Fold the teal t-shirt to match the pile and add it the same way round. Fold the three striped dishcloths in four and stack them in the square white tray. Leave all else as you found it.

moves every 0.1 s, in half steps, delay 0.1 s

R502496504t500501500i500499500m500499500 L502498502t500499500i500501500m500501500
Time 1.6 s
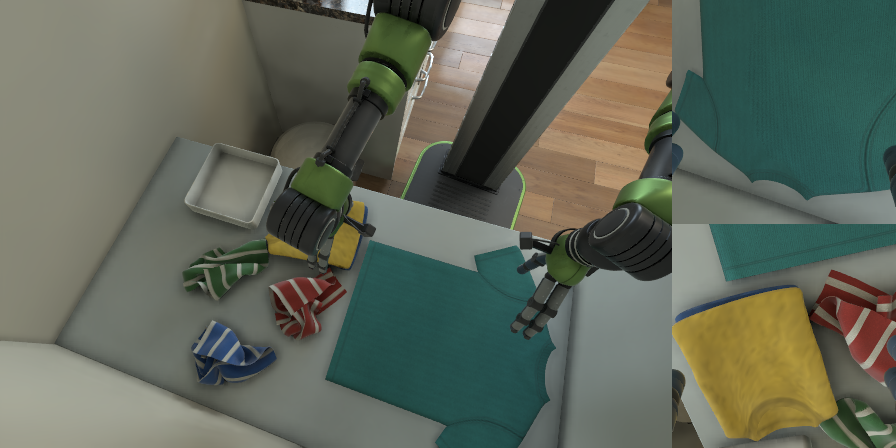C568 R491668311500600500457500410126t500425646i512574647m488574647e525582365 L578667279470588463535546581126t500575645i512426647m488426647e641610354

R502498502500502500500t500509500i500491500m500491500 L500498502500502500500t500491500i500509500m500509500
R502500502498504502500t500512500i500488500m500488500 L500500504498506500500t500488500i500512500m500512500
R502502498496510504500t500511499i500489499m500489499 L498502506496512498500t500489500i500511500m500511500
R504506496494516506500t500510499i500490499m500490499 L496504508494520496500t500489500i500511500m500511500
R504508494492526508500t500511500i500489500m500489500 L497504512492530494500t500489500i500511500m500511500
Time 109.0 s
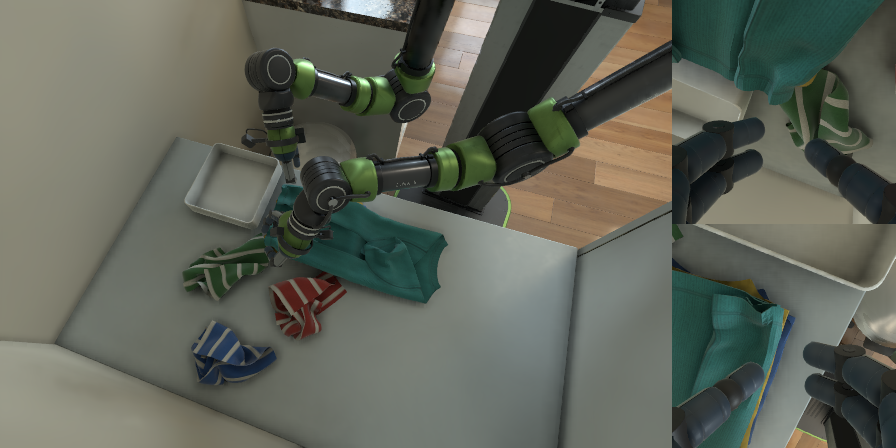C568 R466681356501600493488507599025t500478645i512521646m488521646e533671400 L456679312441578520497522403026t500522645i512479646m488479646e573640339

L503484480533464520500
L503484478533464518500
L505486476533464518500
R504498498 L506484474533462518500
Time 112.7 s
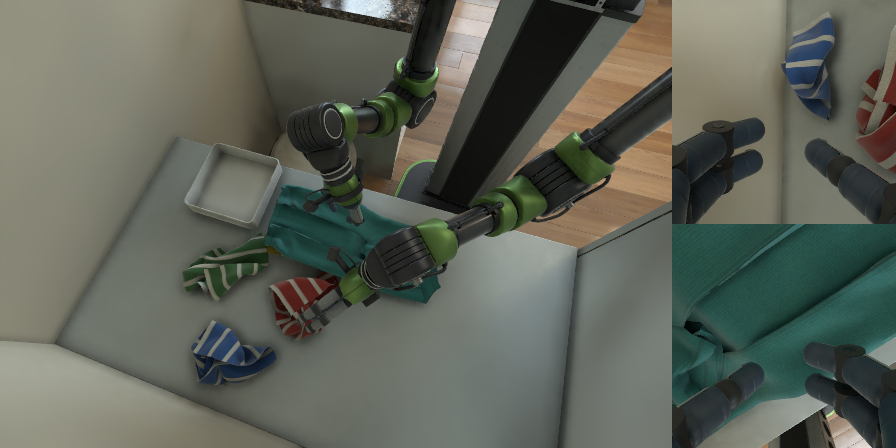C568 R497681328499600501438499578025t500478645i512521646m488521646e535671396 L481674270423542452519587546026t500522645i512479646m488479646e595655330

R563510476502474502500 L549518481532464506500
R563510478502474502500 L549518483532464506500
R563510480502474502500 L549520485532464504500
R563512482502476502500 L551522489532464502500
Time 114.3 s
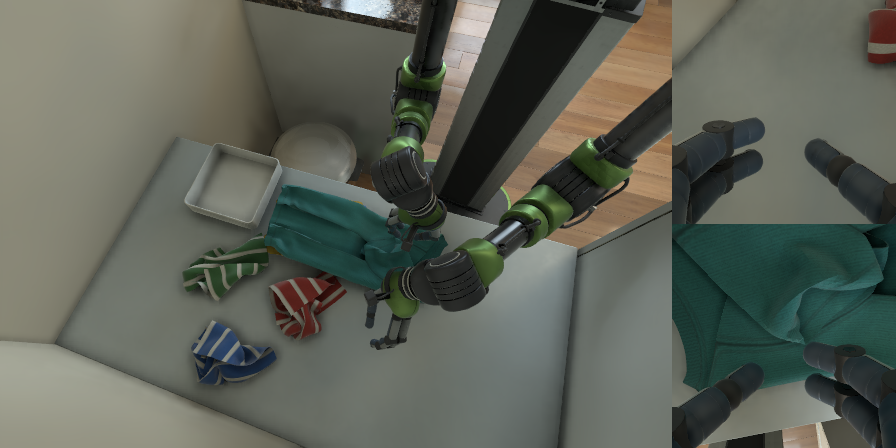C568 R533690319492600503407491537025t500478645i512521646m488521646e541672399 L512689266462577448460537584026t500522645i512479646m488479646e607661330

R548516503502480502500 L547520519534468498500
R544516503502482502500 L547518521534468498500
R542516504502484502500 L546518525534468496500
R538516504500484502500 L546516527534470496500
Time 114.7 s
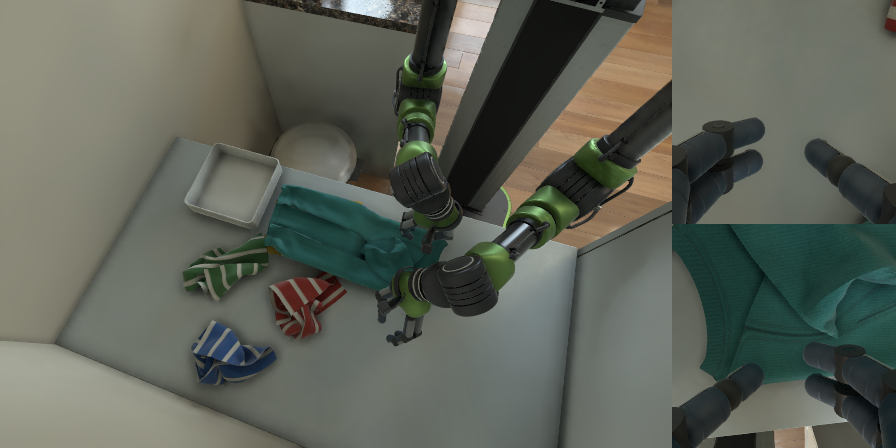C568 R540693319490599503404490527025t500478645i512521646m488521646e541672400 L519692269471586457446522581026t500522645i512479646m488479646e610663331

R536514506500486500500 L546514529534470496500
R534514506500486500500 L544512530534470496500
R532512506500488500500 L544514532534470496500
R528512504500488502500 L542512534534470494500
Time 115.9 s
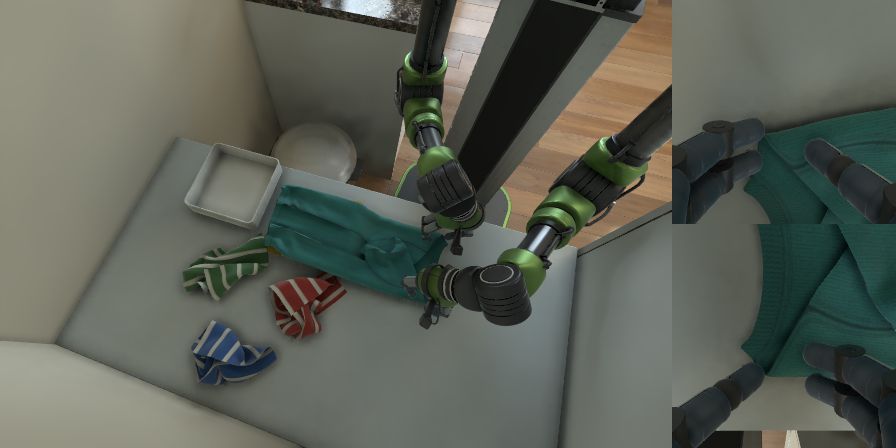C568 R551698320488599502401488511025t500478645i512521646m488521646e542672402 L538698284490599499415492552026t500522645i512479646m488479646e619666334

L511500511510494497500
hold
L504498504502498500500
hold
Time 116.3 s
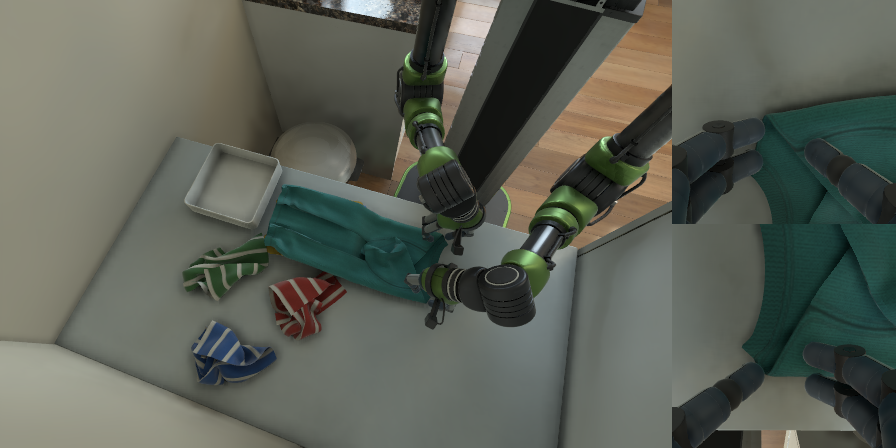C568 R551698320488599502401488511025t500478645i512521646m488521646e542672402 L540698286491599505413490548026t500522645i512479646m488479646e620666334

hold
hold
R502504502 L500504502
R502510502 L500510504
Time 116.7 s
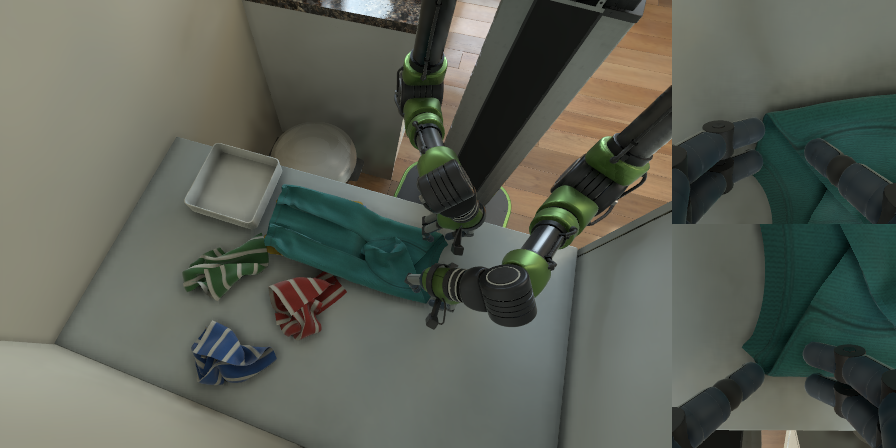C568 R551698320488599501401488511025t500478645i512521646m488521646e542672402 L540698286491599505412490547026t500522645i512479646m488479646e620667334

R502516502 L498514504
R500516502 L498516504
R500518504 L498516504
R502518504 L500518504
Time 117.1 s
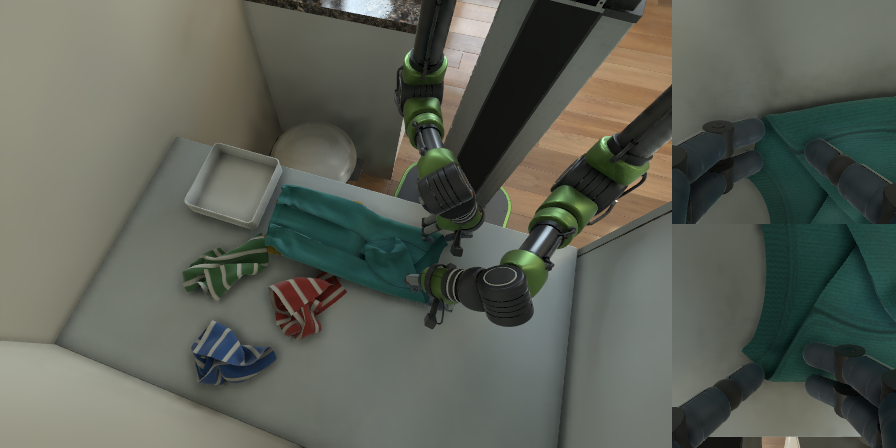C568 R551700320488599501401488511025t500478645i512521646m488521646e542672403 L540700287491599505412490547026t500522645i512479646m488479646e620667335

R502518504 L500518504
R502516502 L500516502
R502516502 L500516502
R502514502 L500516502
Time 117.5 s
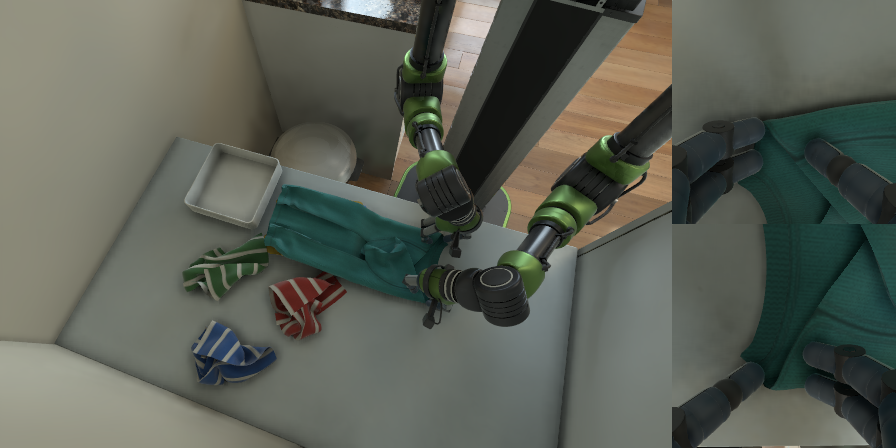C568 R552703321488599502401488511025t500478645i512521646m488521646e542672404 L539703287491599505412490547026t500522645i512479646m488479646e620667335

R502512502
hold
Lm500499501
Rt500498501
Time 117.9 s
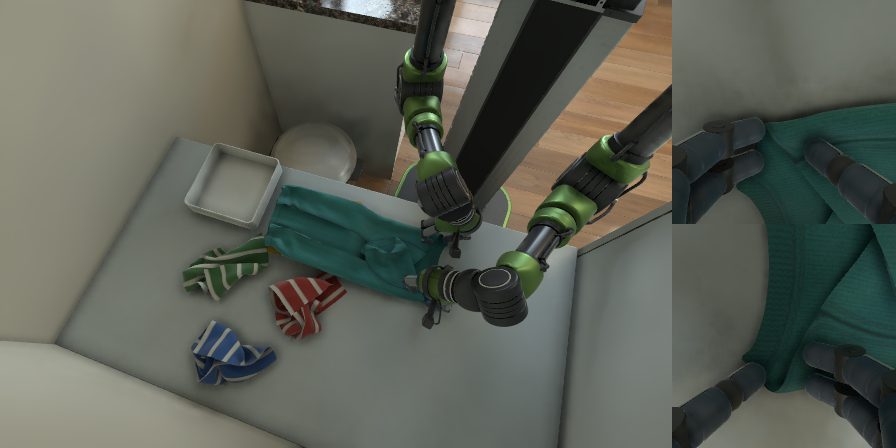C568 R552704321488599501401488511024t500480645i512521646m488521646e542672404 L539704287491599505412490547026t500522645i512479646m488480646e621667335

hold
Rt500497501
Rt500498501 Lm500498501
R498504502t500504499i500496499m500496499 L500504504t500494498i500504499m500503499
Rt500510497i500491498m500492498 Lt500488496i500509497m500508498
Rt500514494i500488496m500488496 Lt500484494i500513496m500511497
Rt500510496i500491497m500491497 L500502502
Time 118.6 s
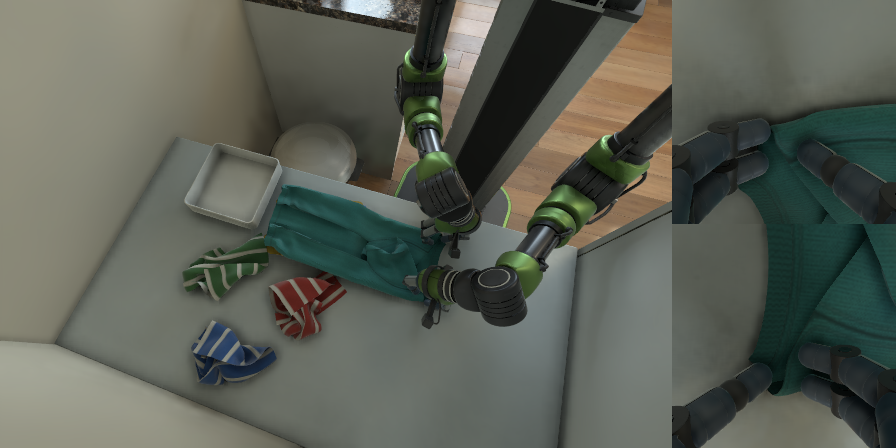C568 R552705321488599501401488511013t500486643i512516645m488516645e542672404 L539705287491599505412490547013t500515643i512485645m488485644e621667335

Rt500503500i500497500m500496500 L500500502t500496499i500504499m500504499
R500500502t500498502i500501501m500500501 Lt500502502i500500501m500500501
Rt500497503i500502502m500501502 Lt500504503i500498502m500498502
Rt500499502i500500501m500500501 L498500502
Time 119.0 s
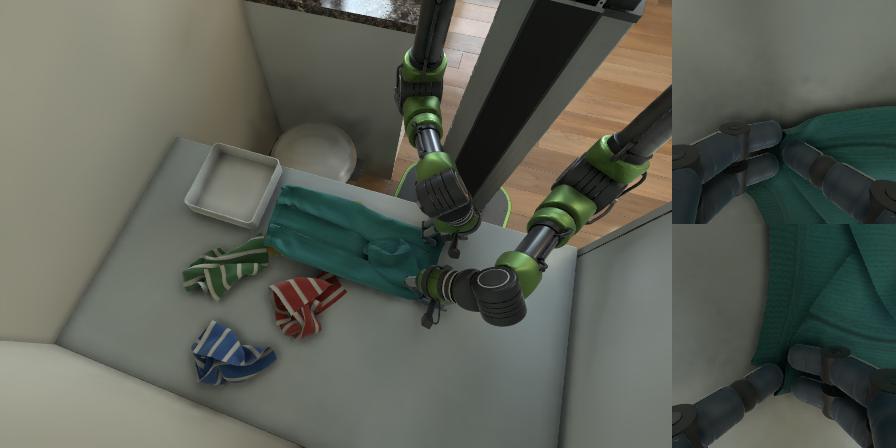C568 R551705321488599501401488511004t500490642i512511644m488512644e542672405 L539705287491599505412490547002t500509641i512490644m488490644e621667336

R498502502t500499501i500501501m500501501 Lt500503502
Rt500503499i500497500m500497500 Lt500499500i500502500m500501500
R496502502 L498502502t500497499i500504499m500502500
R496502502t500510496i500492497m500492497 L496502504t500490496i500509497m500508498
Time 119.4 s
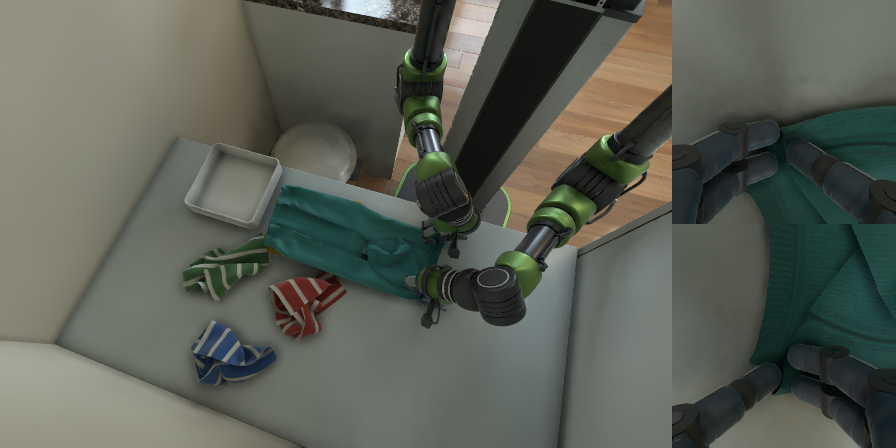C568 R551705321488599501401488511004t500490643i512511645m488511645e542672405 L539705287491599505412489547004t500510643i512489645m488490644e621667335

R492504502t500518490i500485493m500485493 L494502506t500481490i500516493m500515494
Rt500522487i500482491m500482491 L494502506t500480488i500517491m500517492
Rt500518489i500486493 Lt500483490i500516492
R498502502t500517490i500487494m500484493 Lt500486492m500514493
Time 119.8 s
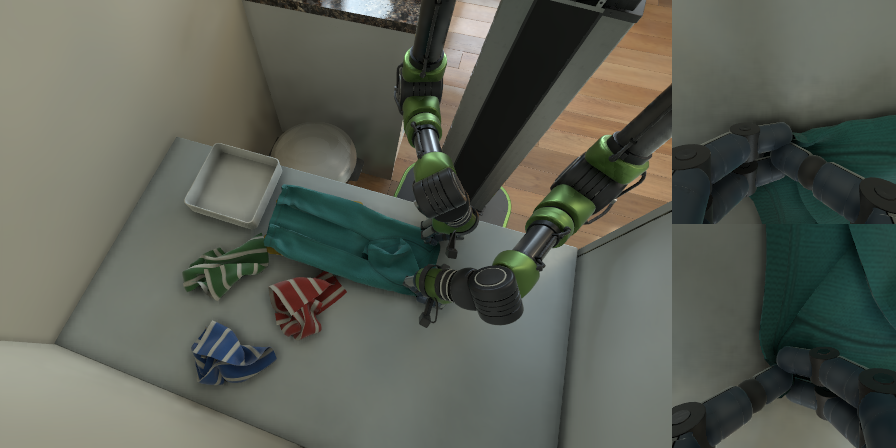C568 R550705321488599501401488511000t500497640i512504642m488507643e542672405 L538705288491599505412490547000t500501639i512497642m488496643e620667336

Li500513494
Lt500486492i500513494
Li500513494
Ri500487494 Lt500486492i500514493
Rt500518490 Lm500513493
Lm500514493
Rm500483492
Rt500518489 Li500514493
hold
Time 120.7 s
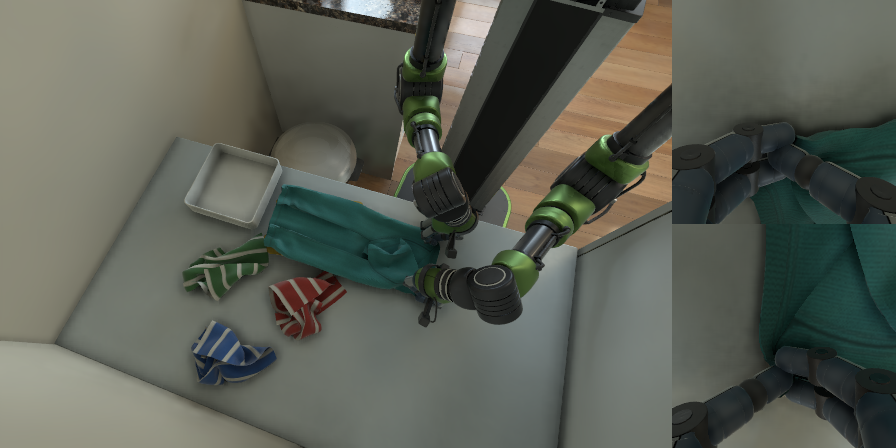C568 R550705321488599501401488511000t500497641i512503643m488507644e542672405 L538705288491599505412490547000t500499639i512498643m488498643e620667336

Ri500486493
L498500502t500485491m500514493
hold
Li500514492
Li500515492
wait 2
R498496502500502500500 L500494502m500515492
R496490504 L498486502500498498500
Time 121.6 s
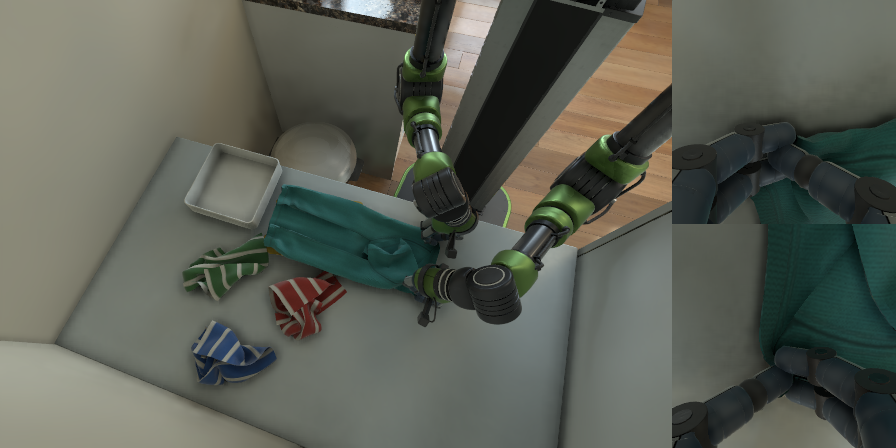C568 R550705321488599501401488511000t500497641i512503643m488507644e542672405 L538705288491599505412490547000t500499639i512498643m488498643e620667336

R494480504500506500500 L494476502500496498500
R494472504500508500500 L492470504500494498500
R494466506500508500500t500518489 L492466504498494498500
R492464506500508500500 L492464504498494498500
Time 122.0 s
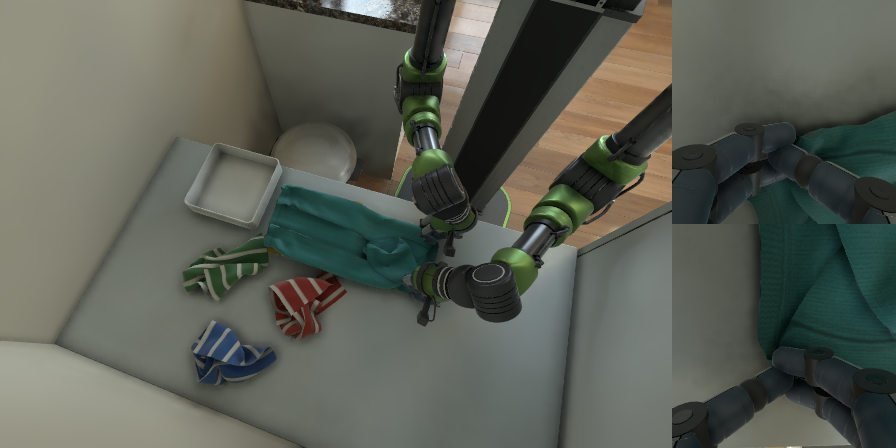C568 R549702321488599502402488514000t500497641i512502643m488507644e542672405 L537702288492600505411490545000t500499639i512498643m488498643e619667335

R492464506500508500500 L492464504498494498500
R492466504500510500500 L492464504498494498500
R494470504t500518489 L494470504500494496500
R494474504500508500500 L494474502t500509507i500497504m500496504
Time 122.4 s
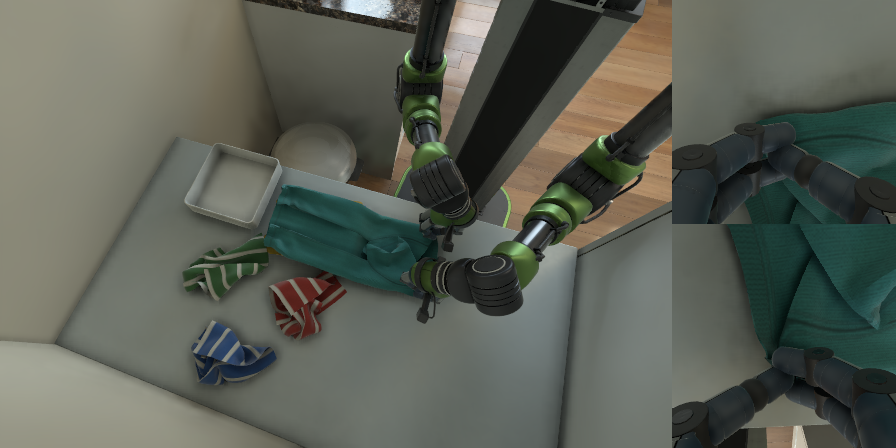C568 R548697322488599503402488518000t500497641i512502643m488507644e542672404 L535697289493600503410492543000t500499639i512498643m488498643e618666335

L496482502500496498500t500507507i500498504m500498504
R498490502 Lt500505505i500500502m500500502
Lt500497499i500506498m500505498
Li500505497
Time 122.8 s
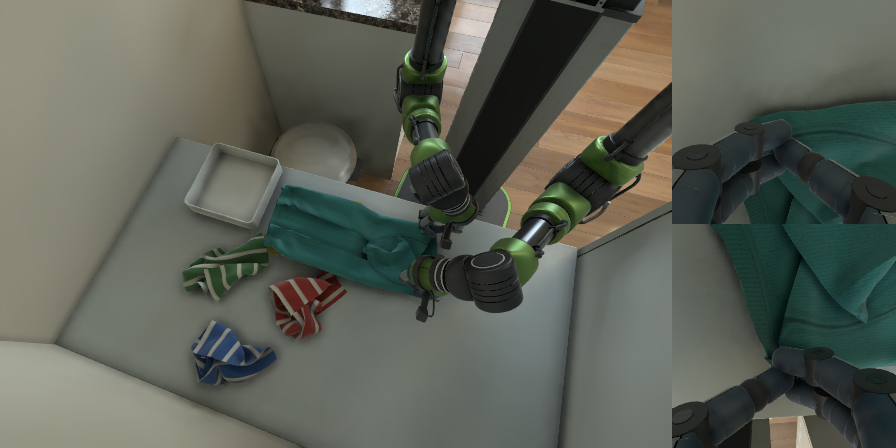C568 R547694322488599503403488521000t500497641i512502643m488507644e542672403 L535694289494600503409493541000t500503644i512496647m488496647e617666334

R502498502 Lt500501500i500502499m500502499
Lt500502501i500501499
hold
Li500501499
Li500501499m500501499
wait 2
L502500502
L504502502500502500500t500506501i500496500m500497500
L506504502t500516502i500486501m500487501
L510504501500504502500t500523502i500481501m500479501
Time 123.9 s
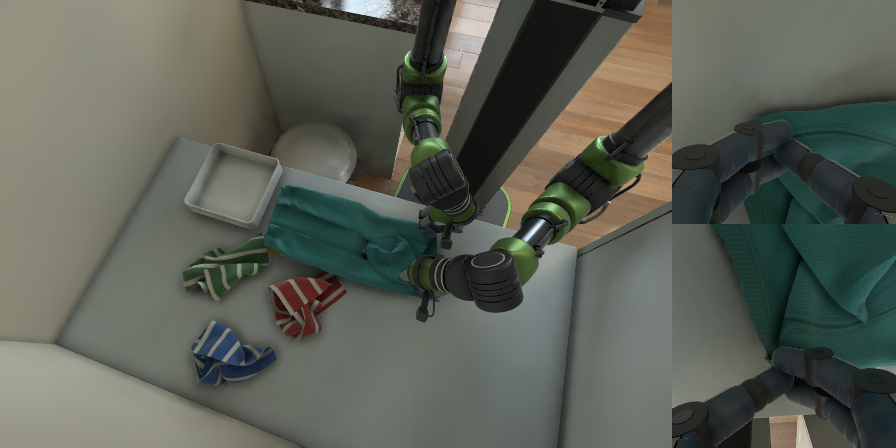C568 R547694322488599503403488521000t500497641i512502643m488507644e542672403 L535694289494600503409493541000t500503643i512496646m488496646e617666334

L510506501500504502500t500520501i500480501m500480501
L512506501500504502500i500487500
L510506501500504500500m500495500
L510506501500504500500
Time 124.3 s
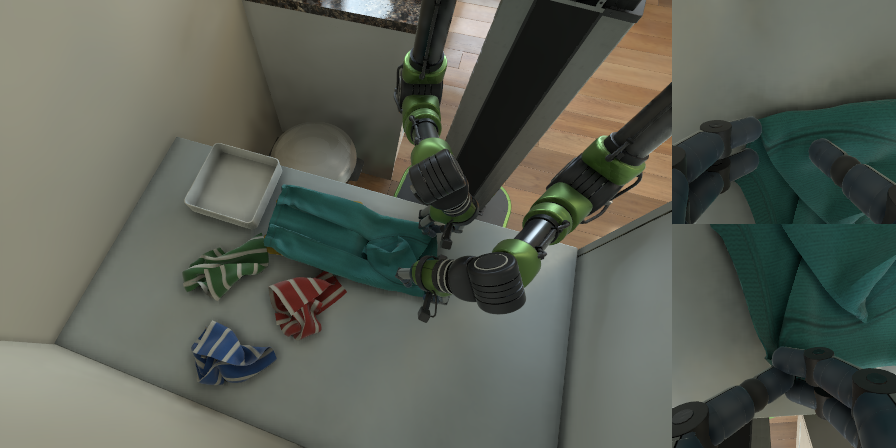C568 R547694322488599503403488521000t500497641i512502643m488507644e542672403 L536695289493600503410492543034t500526645i512475647m488475647e618666335

L510506501500506500500m500500499
L512508503t500499500i500501499
L512508501500506502500i500501500
L512508501
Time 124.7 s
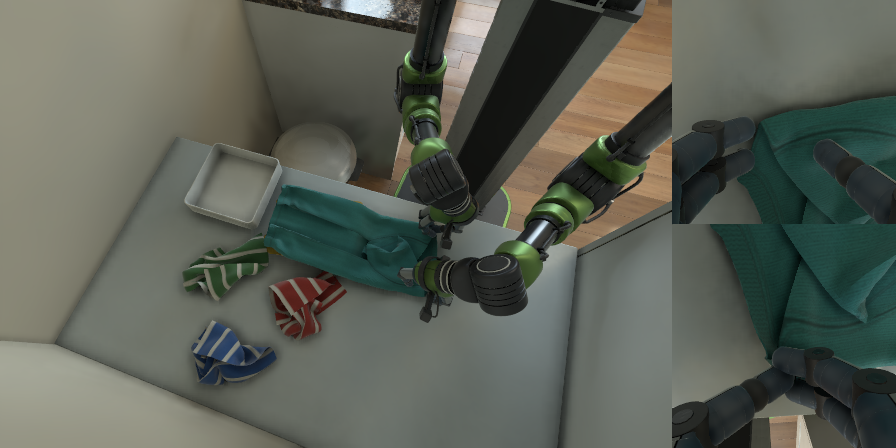C568 R547694322488599503403488521000t500497641i512502643m488507644e542672403 L537697289493600504411492545037t500528645i512473647m488474647e618666335

L510506501500504502500
hold
hold
hold
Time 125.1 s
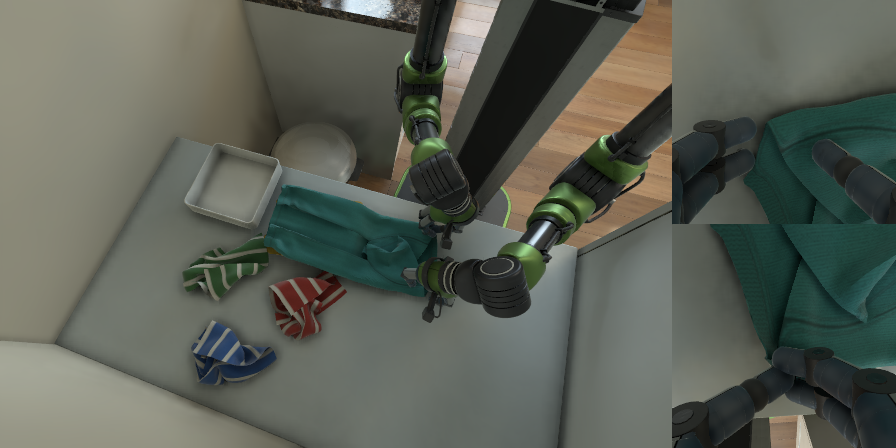C568 R547694322488599503403488521000t500497641i512502643m488507644e542672403 L539698289492600504412491547036t500527645i512474647m488474646e620667335

L500502506502502498500
L498504508504504498500
L497508512506506496500
L495510512506508494500
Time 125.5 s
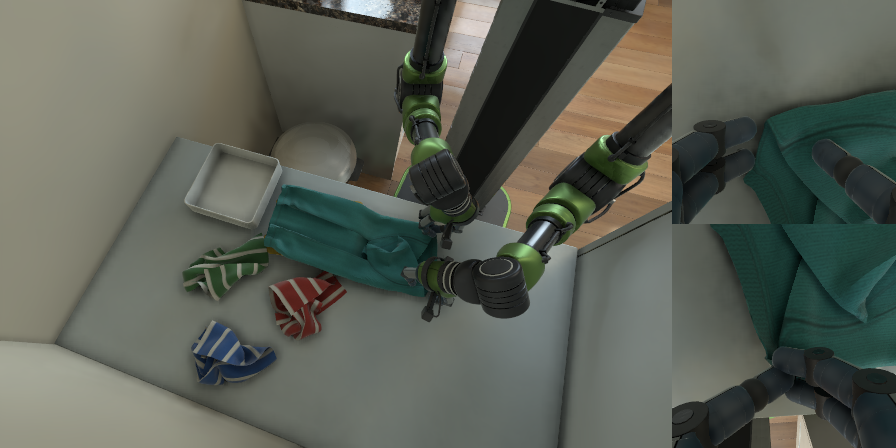C568 R547694322488599503403488521000t500497641i512502643m488507644e542672403 L539698290493600505413491548036t500527645i512474647m488474646e619667335

L495514512508508494500
L495516510508510494500
L496520508508508494500
L498522506
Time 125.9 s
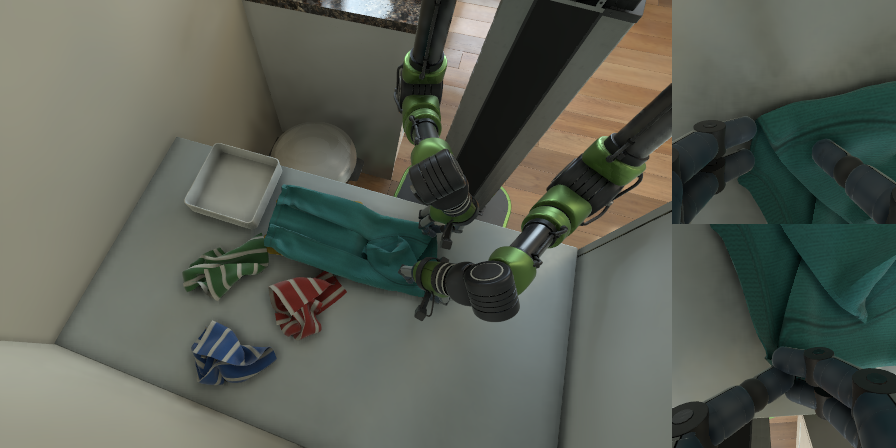C568 R547694322488599503403488521000t500497641i512502643m488507644e542672403 L538701291497600509415493552036t500527645i512474647m488474646e617666334

L500522504
L500520502
L502514502500502500500
hold
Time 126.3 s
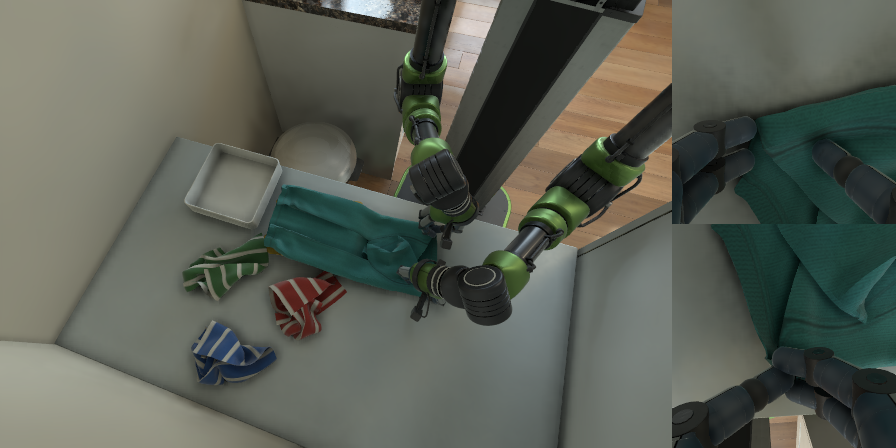C568 R547694322488599503403488521000t500497641i512502643m488507644e542672403 L538704292499599511415493553036t500527645i512474647m488474646e617665333

R500500500
hold
hold
hold
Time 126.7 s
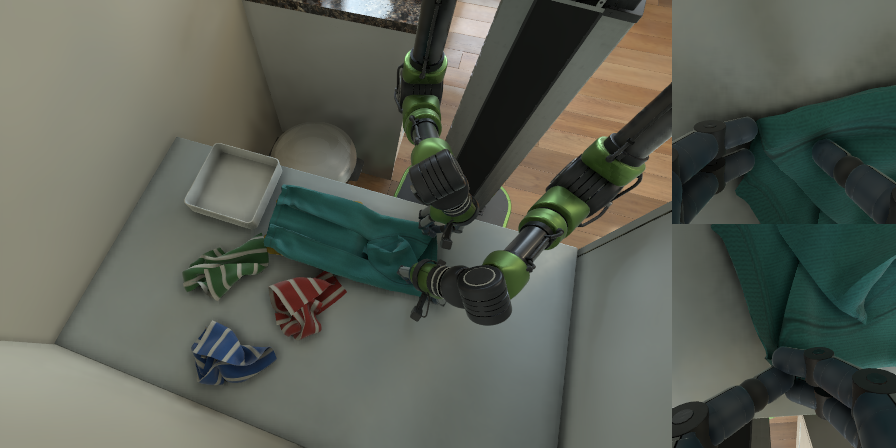C568 R547694322488599503403488521000t500497641i512502643m488507644e542672403 L538704292499599511416493553036t500527645i512475646m488474646e617665333

hold
L500506502t500496499i500502500m500503500
Lt500489497i500508498m500508498
Lt500483495i500513497m500513497
Lt500486495i500512497m500511497
Lt500493498i500507499m500506499
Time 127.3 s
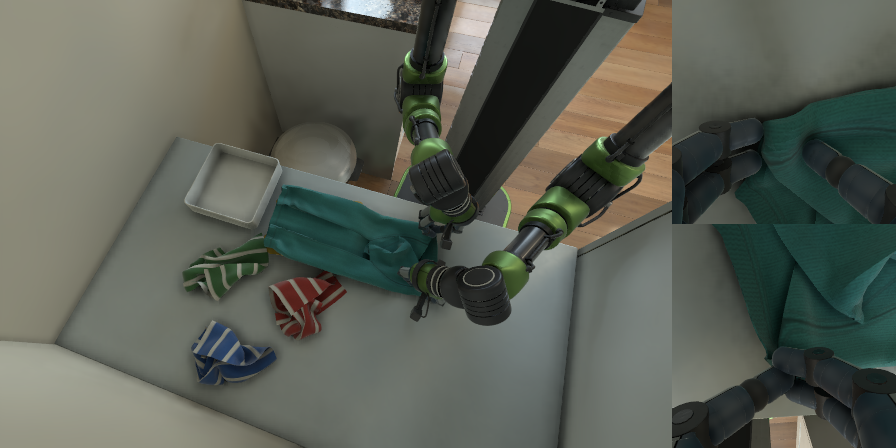C568 R547694322488599503403488521000t500497641i512502643m488507644e542672403 L538705292499599511416493553020t500518643i512481644m488481645e617665333

Lt500500501i500502501
Lt500502502i500500501m500499501
Lt500504502i500498501m500497501
L500500502t500507503i500494502m500494502
Lt500509503i500492502m500493502
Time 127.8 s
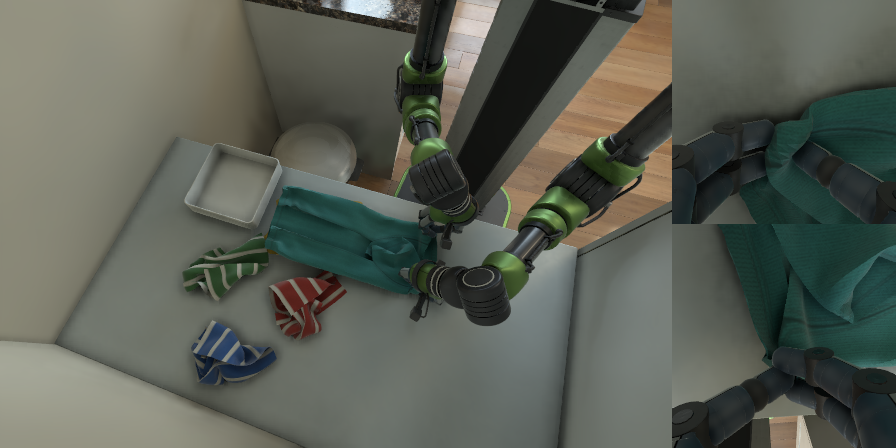C568 R547694322488599503403488521000t500497641i512502643m488507644e542672403 L538705292499599511416493553012t500514643i512486644m488485645e617665333

Lt500508502i500492502
Lt500507502i500492502
Lt500502501i500496502m500500501
Lt500495499i500501500m500504499
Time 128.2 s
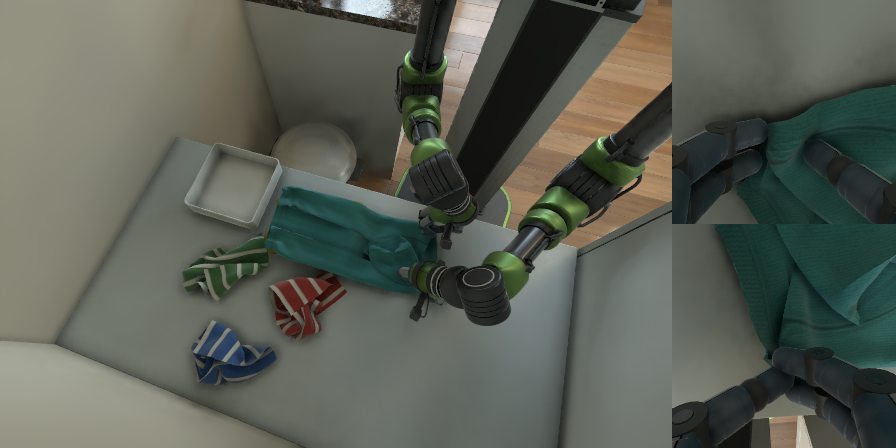C568 R547694322488599503403488521000t500497641i512502643m488507644e542672403 L538704292499599511416493554025t500522645i512481645m488479646e616665333

Lt500490497i500506499m500508498
Lt500487496i500508498m500509497
Lt500488496i500509498m500509497
L500502502t500491497i500507498m500507498
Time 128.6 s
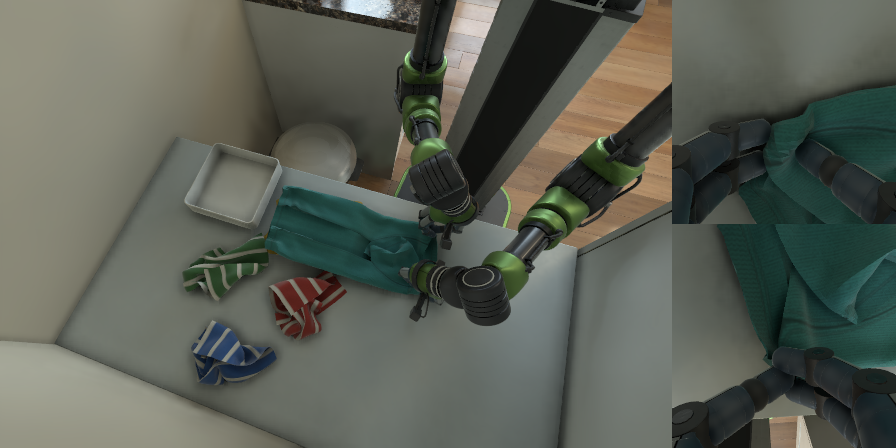C568 R547694322488599503403488521000t500497641i512502643m488507644e542672403 L538705292499599511416493553012t500514643i512485645m488485645e617665333

Li500506499m500506499
Lt500495499
L500502502t500492497i500507498m500506498
Lt500488495i500510496m500510496
Lt500484493i500513495m500513495
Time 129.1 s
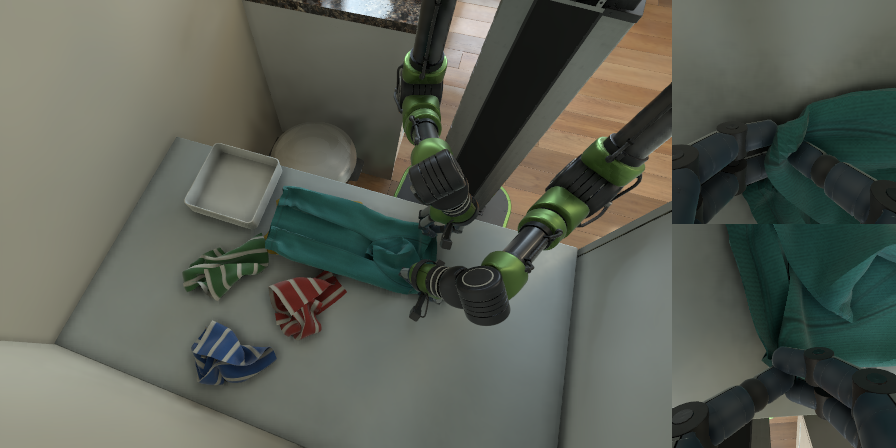C568 R547694322488599503403488521000t500497641i512502643m488507644e542672403 L538705292499599511416493553005t500510642i512488644m488489644e616665333

L498502504t500480489i500517493m500517493
Lt500480488i500518492m500517492
Lt500480489i500519492m500518492
Lt500480489
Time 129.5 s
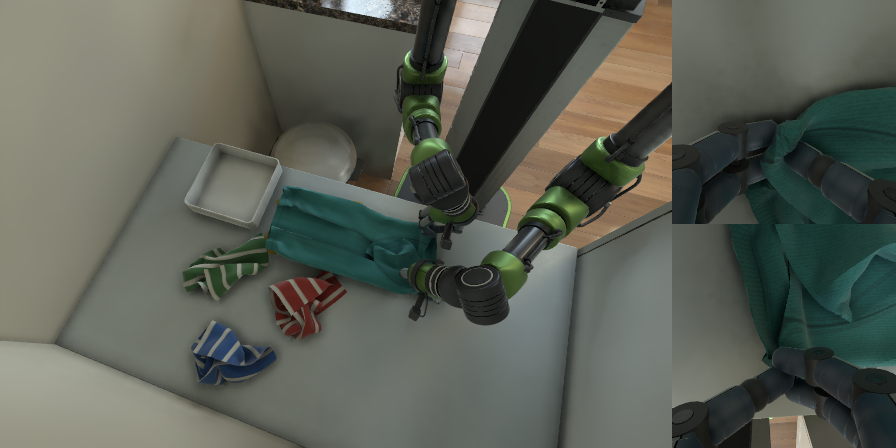C568 R547694322488599503403488521000t500497641i512502643m488507644e542672403 L537705292499599511416493553002t500508641i512489644m488490645e616665333

hold
hold
L500504502m500518491
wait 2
R500498502 L500502502
L500498502500498500500
R498496502500502500500 L500494500
R498494502 L498486500500496500500
R496492504498504500500 L498478498500496502500i500520491
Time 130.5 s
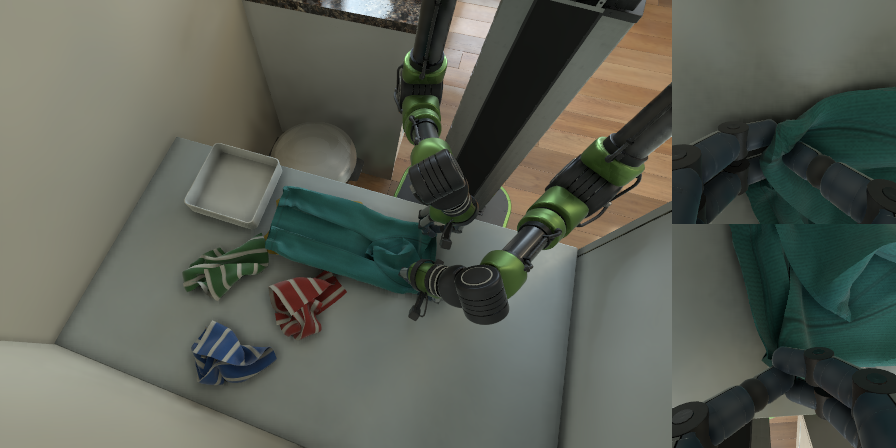C568 R547694322488599503403488521000t500497641i512502643m488507644e542672403 L537704292499599511415493553000t500507641i512489645m488490645e616665333

R496490504498506500500 L496470498500494502500
R492488506496506500500 L494464498500492502500t500481489
R490486507496508500500 L492458498498492500500
R486484509496508500500 L488456499498490500500i500519491m500519491
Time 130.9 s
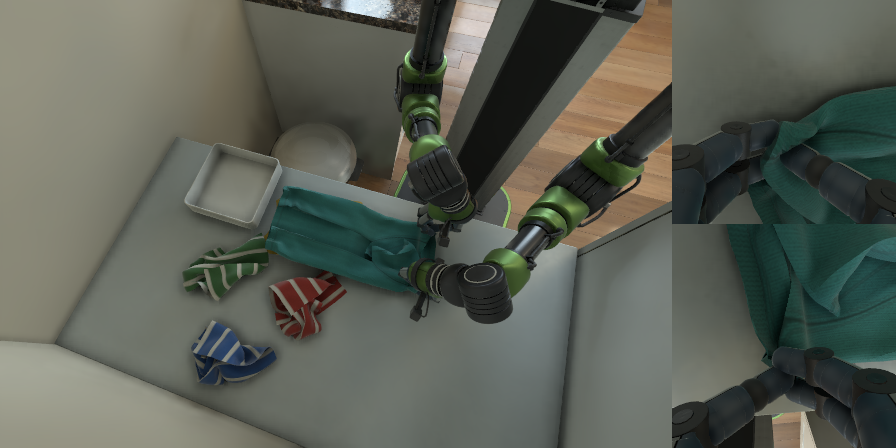C568 R546692323489599502404488524000t500497641i512502643m488507644e542672403 L536700292498599511414493550000t500506641i512490645m488490645e616665333

R482480509496510500500 L486454501498490500500
R481478511496512502500 L484454501498490500500
R477476511494514502500 L484456503498490500500
R475474511494516502500 L480458503498490500500
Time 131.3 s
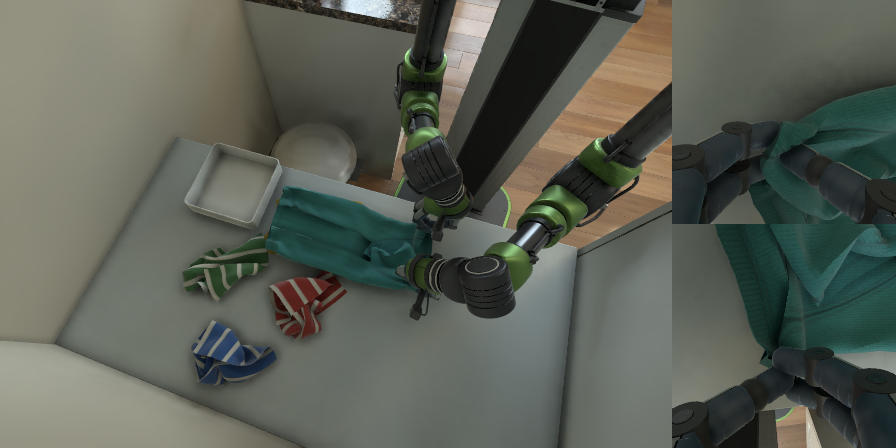C568 R543690324488599500405489530000t500497640i512502643m488507644e542672405 L534693292497600510411493545000t500506641i512490645m488490645e614664332

R469472514494518502500 L474458506498490500500
R465470516494520502500 L470460508498490498500
R461468516492522502500 L465460510498490498500
R459468516492522502500 L463462512498490498500
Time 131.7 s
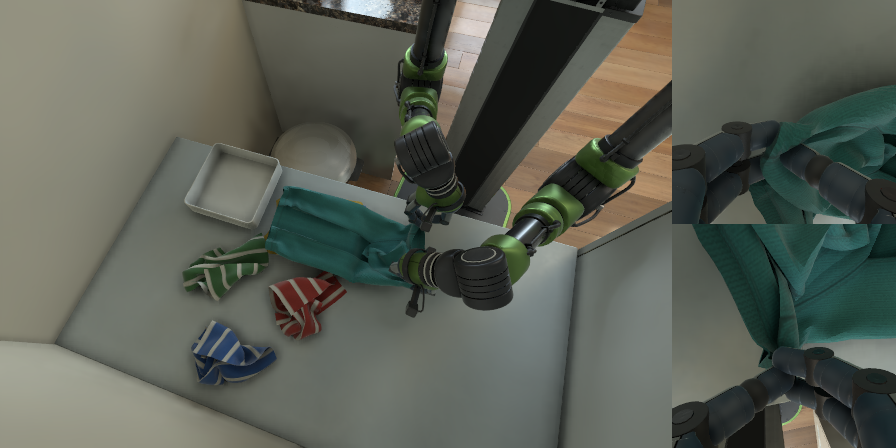C568 R538685326487599498409489539000t500497640i512502643m488507644e543672407 L530687292497600508409494541000t500506641i512490645m488490645e611663331

R457470517492522502500 L459466512496492498500
R455474519492522502500 L459470514496492498500
R455478519494520502500 L459474512496492498500
R455480519494520502500 L459480514498492498500
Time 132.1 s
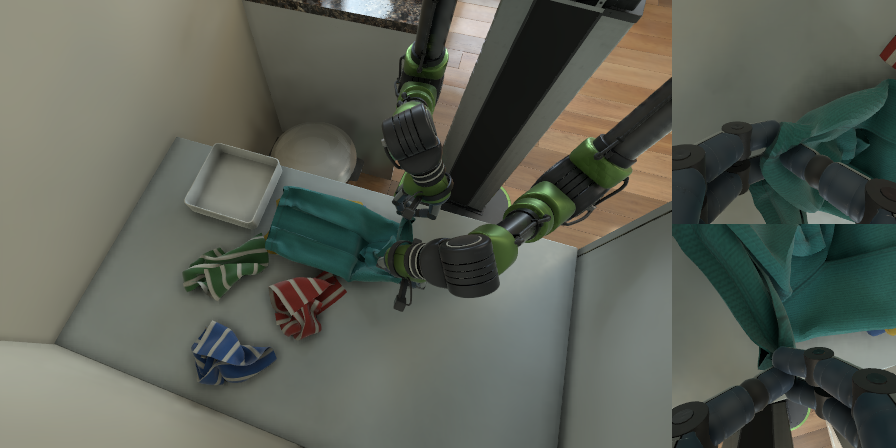C568 R531681328486599496414490550000t500497640i512502643m488507644e543672408 L524682294498600507407496537000t500506641i512490645m488490645e606661330

R455484519496520500500 L457482513498492498500
R453486519496522500500 L455484515500492498500
R451488517496522500500 L453484515500492498500
R451488517496522500500 L453486517500492498500
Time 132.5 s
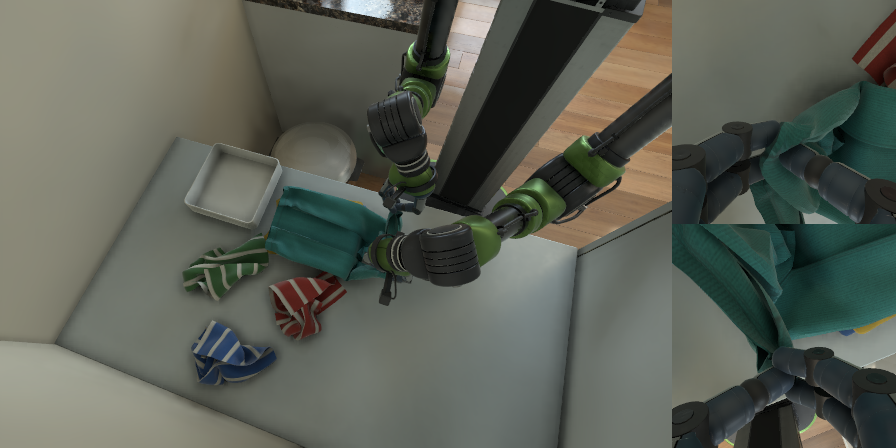C568 R524679331486599495420492559000t500498640i512502643m488507644e544672409 L517680296500600506405498532000t500505641i512491645m488490645e601658330

R449488519496520500500 L451486517498492500500
R449490519496520500500 L451488517498492500500
R449492519496520500500 L451490517498494500500
R449494519498520500500 L451492517498494498500
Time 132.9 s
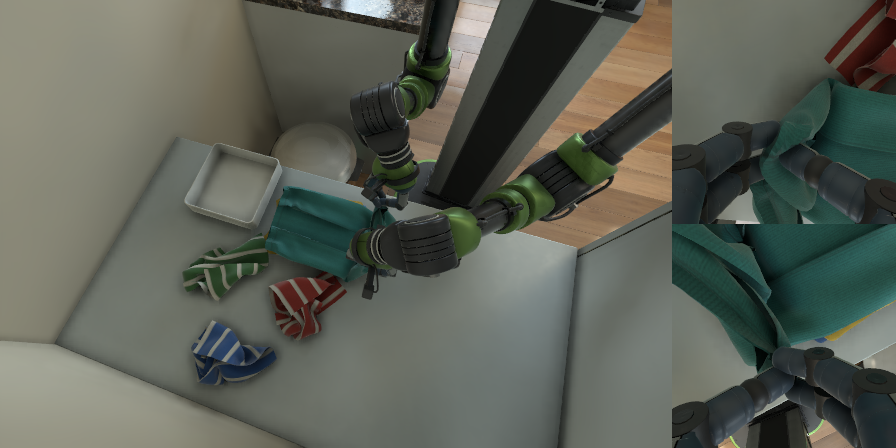C568 R516677333486599494427494568000t500498640i512502643m488507644e545672409 L509678298500600506404499528000t500505641i512491645m488490645e596655330

R449494519498520500500 L451494517500494498500
R447496519498520498500 L451496517500492500500
R447498519498520496500 L451498517
R447502519498520496500 L451500519498494502500
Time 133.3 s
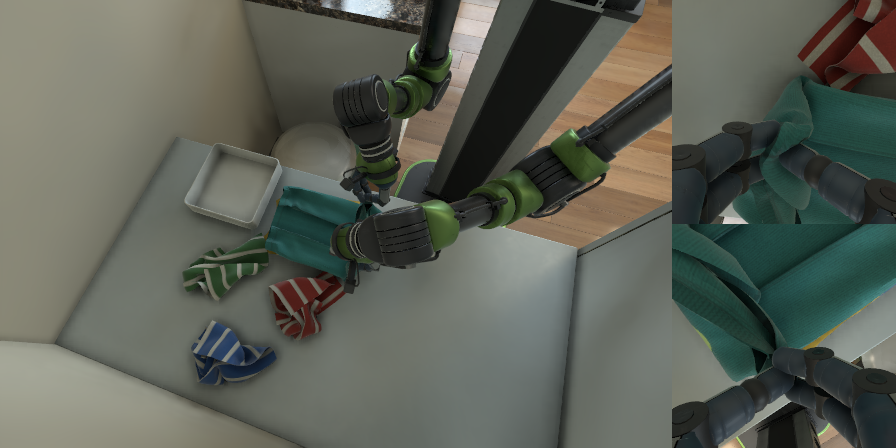C568 R507677336486599494435495576000t500498640i512502643m488507644e546672408 L501677300501600505403500525000t500505640i512491645m488490645e590652330

R447504521498518496500 L453502519498494504500
R447506521498518494500 L451504519498494504500
R447508521498516494500 L453506519498494504500
R447508519498516494500 L451506519498494504500
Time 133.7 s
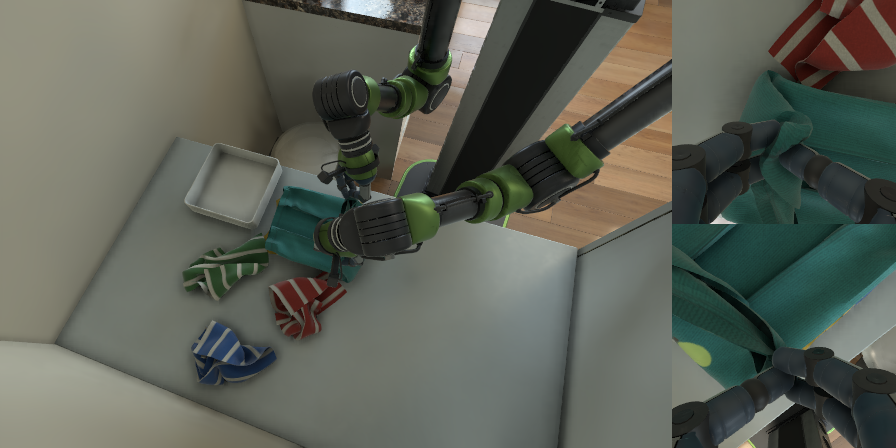C568 R499677339489599494442498582000t500498640i512502643m488507644e545672407 L493678303500600505402499522000t500505640i512491645m488490645e586649331

R445510519498516494500 L451508517498494504500
R447512519498516492500 L453510517
R447512519498516492500 L455510517500496504500
R449514519496514492500 L457510517498496504500
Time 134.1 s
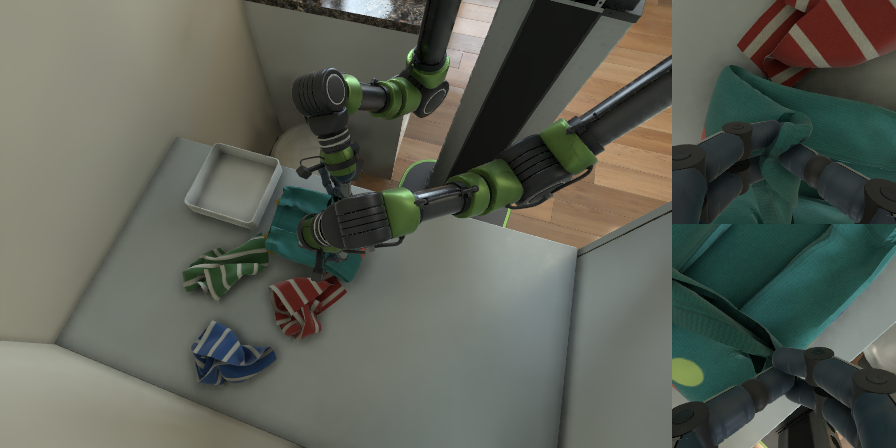C568 R490679342492599493450502586000t500498640i512502643m488507644e543672404 L485680306498600504402498519000t500505640i512491645m488490645e582646332

R449514519496512492500 L457512517498496506500
R451516519495510490500 L457514517496496506500
R453518519495508490500 L459516516
R455520517495508490500 L461518516496496504500
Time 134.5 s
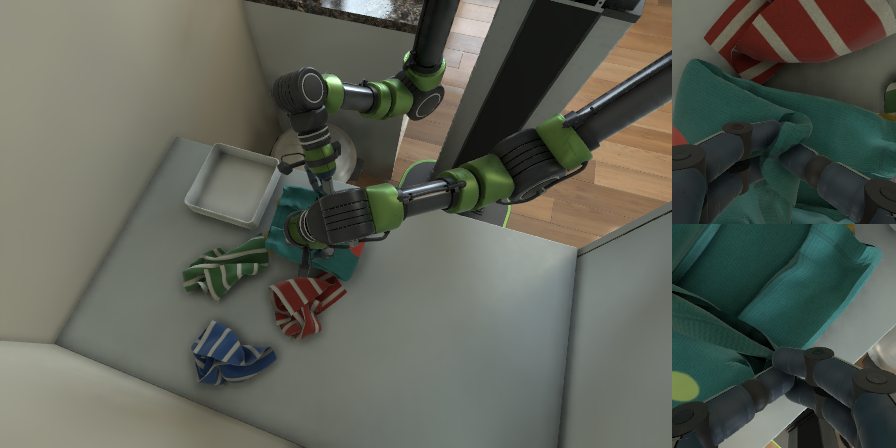C568 R482682344497600491455506589000t500498640i512502643m488507644e541672402 L478682308496600503402496517000t500505640i512491645m488490645e578643332

R457522517496506492500 L465518514498496504500
R461522514496506492500 L469518512498496504500
R467518514496504492500 L473514510498496504500
R473514512496504494500 L479512509
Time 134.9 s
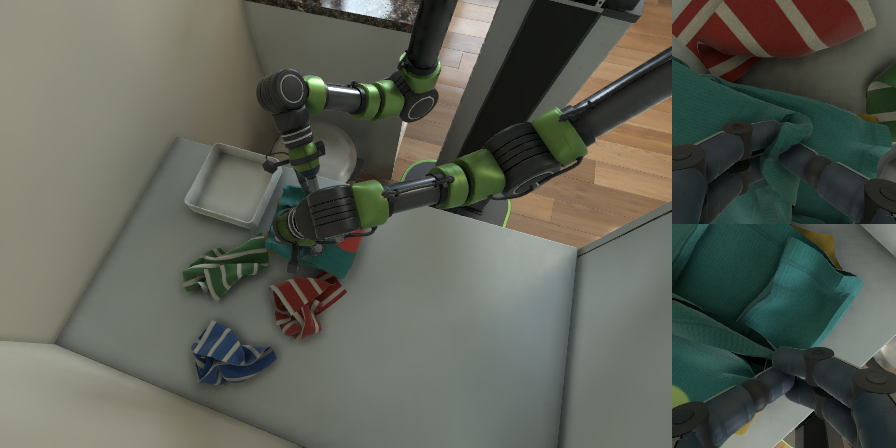C568 R475685347502599489459511591000t500498640i512502643m488507644e537672401 L472685310494600502401494515000t500505640i512491645m488490645e575640334

R479512509496502494500 L484512509498498504500
R486510507498502496500 L488508507
R492506504
hold
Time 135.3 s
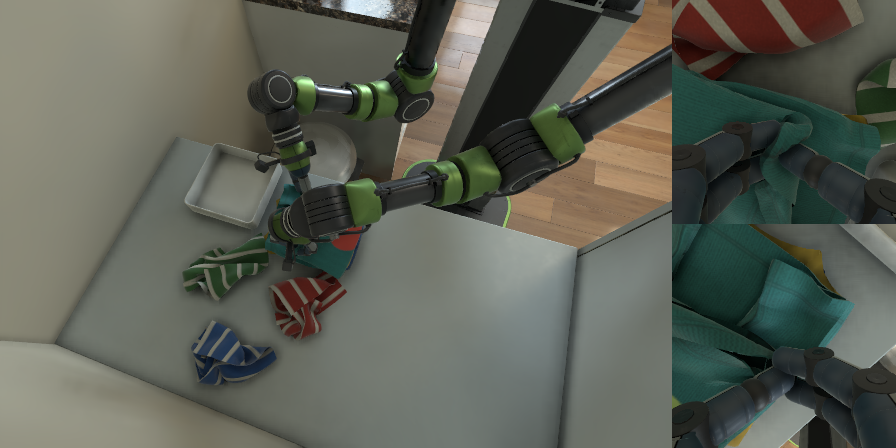C568 R472687348505599487460514591000t500498640i512502643m488507644e535671400 L469687311493600501401493514000t500505640i512491645m488490645e573638334

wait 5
L504498500
hold
hold
hold
R498500502498502498500 L502498502500500498500
R492500504 L500500502
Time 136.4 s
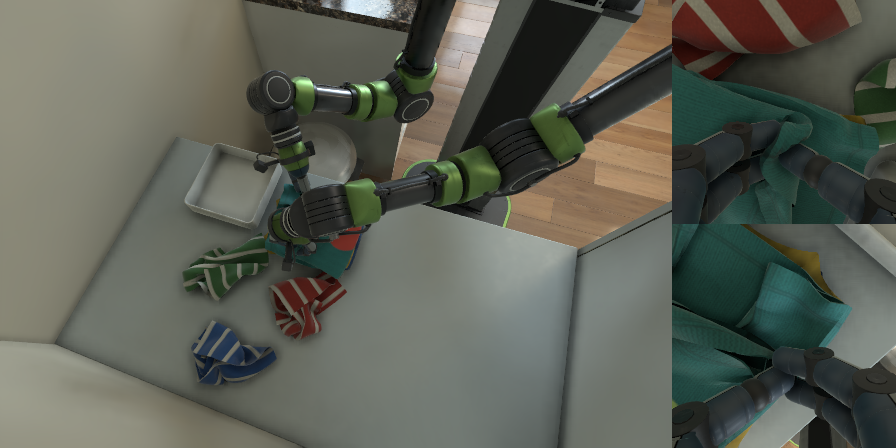C568 R471688348505599487461514591000t500498640i512502643m488507644e535671400 L469687311493600501401492514000t500505640i512491645m488490645e573638334

R488502507496504498500 L498500502
R484502509496504498500 L498502502500500498500
R484504509494506498500 L496502502
R482504509 L496502502498500498500
